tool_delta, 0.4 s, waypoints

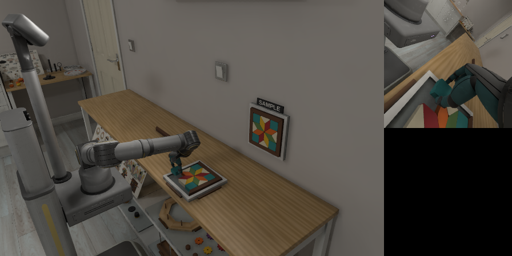R -107 712 1051, -2 100 3, -57 -3 82, 23, tips 13 13 105, 13 60 106, 6 36 55. Base. Camera 764, -2 44 90, 100 5 0

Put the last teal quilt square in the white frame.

R500499518500498500485t500507499i500494499m500500501 B500500500
